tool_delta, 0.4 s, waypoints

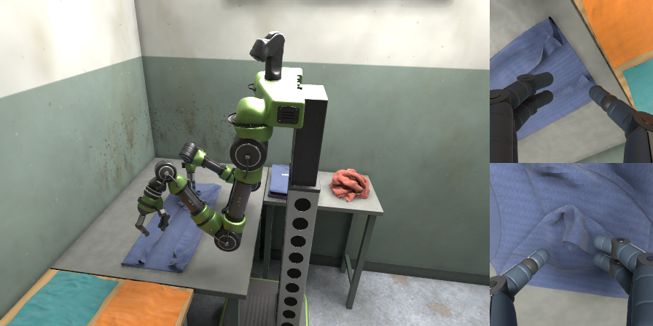R -274 852 1403, 0 100 0, 11 0 -99, 50, tips 0 -34 145, 12 33 147, -12 33 147. L -327 738 884, -1 100 0, -75 0 -66, 40, tips 0 29 145, 12 -28 147, -12 -28 146. Base. Camera 1760, 1 46 89, 100 -2 0

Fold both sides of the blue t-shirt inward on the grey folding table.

R500500540500500500501t500500500i500501500m500500500 L500500500500500500501t500501500i500500500m500500500
